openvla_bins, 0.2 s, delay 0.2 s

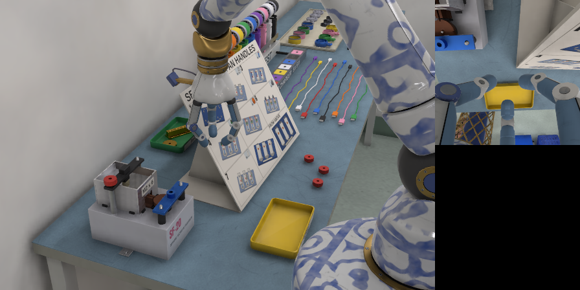R -7 -17 1082, 1 87 50, 81 -30 50, 32, tips 0 -24 147, 21 12 147, -21 12 146. Base. Camera 714, 0 -87 -49

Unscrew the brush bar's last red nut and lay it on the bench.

93 136 113 129 173 153 58 128 128 128 128 128 128 128 128 128 128 128 128
